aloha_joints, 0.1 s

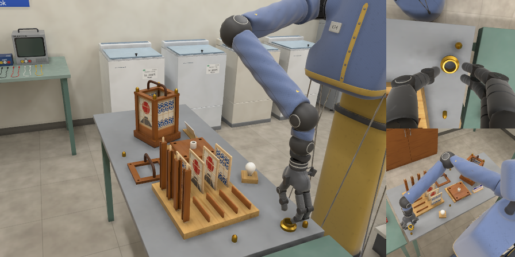R joints 83 -10 -119 86 -59 -6 100, 587 285 868, 0 5 -100, 8 100 5, 48, tips 0 -36 177, 15 35 178, -15 35 178. Torso joints 912. Base. Camera 1362 958 1620, -43 -80 -42, -89 46 4
[1.445, -0.170, -2.076, 1.500, -1.032, -0.103, 1.751, 0.31, 0.000, -0.036, 0.177, 0.015, 0.035, 0.178, -0.015, 0.035, 0.178, 0.912, 0.000, 0.000, 0.000]

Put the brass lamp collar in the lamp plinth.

[1.419, -0.172, -2.091, 1.475, -1.017, -0.117, 1.732, 0.32, 0.000, -0.036, 0.177, 0.015, 0.035, 0.178, -0.015, 0.035, 0.178, 0.912, 0.000, 0.000, 0.000]
